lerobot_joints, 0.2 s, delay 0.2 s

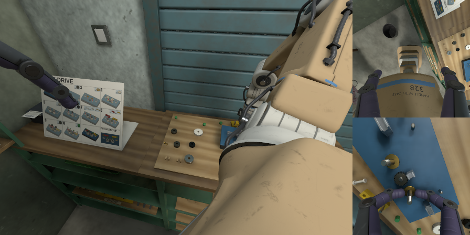R joints 9 125 -74 113 -21 14 16, 95 -619 46, 1 0 -100, 19 98 0, 18, tips 0 -20 130, 0 14 131. L joints 166 -19 -131 64 -2 93 -40, 280 -46 437, 0 0 -100, 0 -100 0, 126, tips 0 75 146, 0 -74 147. Torso joints 514. Base. Head -54 40. Camera 67 -73 543, 44 -62 -65, -81 -58 0
{"right_j1.pos": 8.5, "right_j2.pos": 125.5, "right_j3.pos": -73.5, "right_j4.pos": 113.2, "right_j5.pos": -21.0, "right_j6.pos": 13.5, "right_j7.pos": 15.8, "right_grip.pos": 14, "right_thumb_x.pos": 0.0, "right_thumb_y.pos": -20.5, "right_thumb_z.pos": 130.0, "right_index_x.pos": 0.0, "right_index_y.pos": 14.1, "right_index_z.pos": 130.9, "left_j1.pos": 165.8, "left_j2.pos": -18.5, "left_j3.pos": -130.6, "left_j4.pos": 63.5, "left_j5.pos": -1.6, "left_j6.pos": 92.7, "left_j7.pos": -39.7, "left_grip.pos": 100, "left_thumb_x.pos": 0.0, "left_thumb_y.pos": 74.6, "left_thumb_z.pos": 146.0, "left_index_x.pos": 0.0, "left_index_y.pos": -74.0, "left_index_z.pos": 146.6, "t1.pos": 514.2, "forward.pos": 0.0, "left.pos": 0.0, "turn_left.pos": 0.0, "pan.pos": -54.3, "tilt.pos": 40.1}

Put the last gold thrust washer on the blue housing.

{"right_j1.pos": 8.5, "right_j2.pos": 125.5, "right_j3.pos": -73.5, "right_j4.pos": 113.2, "right_j5.pos": -21.0, "right_j6.pos": 13.5, "right_j7.pos": 15.8, "right_grip.pos": 24, "right_thumb_x.pos": 0.0, "right_thumb_y.pos": -25.5, "right_thumb_z.pos": 130.1, "right_index_x.pos": 0.0, "right_index_y.pos": 22.0, "right_index_z.pos": 131.0, "left_j1.pos": 165.8, "left_j2.pos": -18.5, "left_j3.pos": -130.6, "left_j4.pos": 63.5, "left_j5.pos": -1.6, "left_j6.pos": 92.7, "left_j7.pos": -39.7, "left_grip.pos": 100, "left_thumb_x.pos": 0.0, "left_thumb_y.pos": 74.6, "left_thumb_z.pos": 146.0, "left_index_x.pos": 0.0, "left_index_y.pos": -74.0, "left_index_z.pos": 146.6, "t1.pos": 514.2, "forward.pos": 0.0, "left.pos": -0.1, "turn_left.pos": 0.0, "pan.pos": -54.3, "tilt.pos": 40.1}
